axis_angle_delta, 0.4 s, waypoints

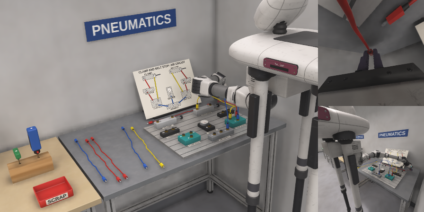R 913 -332 44, 54 -39 -75, 58 81 0, 14. Base. Camera -708 1072 892, 79 -47 -39, -53 -85 -6

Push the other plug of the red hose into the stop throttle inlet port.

position: -1.4 4.3 5.6; rotation: 0.60 0.63 -0.49 21.4; gripper: 0.0
base: 0.0 0.0 0.0
